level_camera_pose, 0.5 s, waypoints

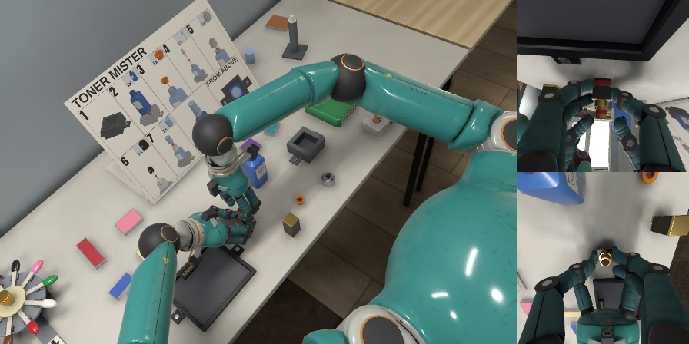R -155 798 491, 0 100 0, 76 0 -65, 27, tips 0 -23 145, 12 21 146, -12 21 147. L -158 842 483, 48 68 55, -76 1 65, 18, tips 0 17 145, 12 -19 146, -12 -19 146. Base. Camera 1665, -11 81 58, 99 14 0
R461700373500600500576500435027t500500500i500500500m500500500 L461710371548568555424501565018t500500500i500500500m500500500 B500500500

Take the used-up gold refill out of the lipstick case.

R461702373500600500576500435011t500508500i500491500m500491500 L461711371548568555424501565004t500467481i500527487m500526488 B499500500
